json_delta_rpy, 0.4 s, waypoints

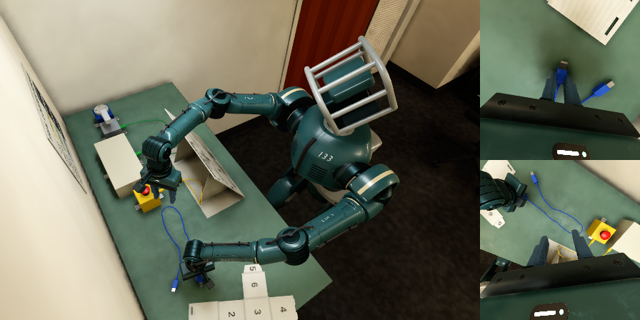R 616 -108 287, 8 10 -99, 69 -72 -1, 46. L 604 92 14, 2 6 -100, 99 -15 1, 16. Base. Camera 684 395 1089, -35 -51 -79, -86 50 6

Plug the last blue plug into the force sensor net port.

{"right": {"rotation": {"roll": -0.1, "pitch": -0.1, "yaw": -0.1}}, "left": {"position": {"x": -23.2, "y": 18.0, "z": 46.5}, "grip": 0.00}, "base": {"forward": 0.0, "left": -0.2, "turn_left": 0.0}}
